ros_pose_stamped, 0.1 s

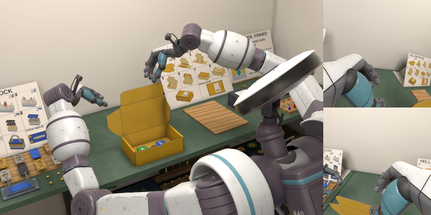R 874 3 1202, 1 52 -86, 100 -3 0, 36, tips 21 30 153, 30 86 155, 6 87 155. L 929 223 1122, -3 -80 -60, -100 4 0, 37, tips 22 -29 153, 30 -86 154, 6 -87 154. Base. Camera -561 690 1849, 80 -40 -45, -47 -88 -5
right_pose: {position: {x: 0.8740, y: 0.0033, z: 1.2015}, orientation: {x: -0.690, y: -0.672, z: -0.193, w: 0.188}}
right_gripper: {position: 0.0364}
right_thumb: {thumb_x: 0.0212, thumb_y: 0.0296, thumb_z: 0.1528}
right_index: {index_x: 0.0296, index_y: 0.0861, index_z: 0.1546}
right_middle: {middle_x: 0.0058, middle_y: 0.0868, middle_z: 0.1546}
left_pose: {position: {x: 0.9288, y: 0.2232, z: 1.1216}, orientation: {x: 0.620, y: -0.643, z: 0.311, w: 0.325}}
left_gripper: {position: 0.0369}
left_thumb: {thumb_x: 0.0219, thumb_y: -0.0292, thumb_z: 0.1528}
left_index: {index_x: 0.0296, index_y: -0.0862, index_z: 0.1543}
left_middle: {middle_x: 0.0060, middle_y: -0.0868, middle_z: 0.1538}
base: {forward: 0.0000, left: 0.0000, turn_left: 0.000}

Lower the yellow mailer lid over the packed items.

right_pose: {position: {x: 0.8742, y: 0.0529, z: 1.2010}, orientation: {x: -0.698, y: -0.680, z: -0.159, w: 0.155}}
right_gripper: {position: 0.0365}
right_thumb: {thumb_x: 0.0212, thumb_y: 0.0295, thumb_z: 0.1528}
right_index: {index_x: 0.0296, index_y: 0.0863, index_z: 0.1546}
right_middle: {middle_x: 0.0059, middle_y: 0.0865, middle_z: 0.1546}
left_pose: {position: {x: 0.9319, y: 0.2323, z: 1.0701}, orientation: {x: 0.605, y: -0.623, z: 0.342, w: 0.359}}
left_thumb: {thumb_x: 0.0218, thumb_y: -0.0287, thumb_z: 0.1528}
left_index: {index_x: 0.0295, index_y: -0.0862, index_z: 0.1542}
left_middle: {middle_x: 0.0060, middle_y: -0.0869, middle_z: 0.1537}
base: {forward: 0.0001, left: 0.0000, turn_left: 0.000}
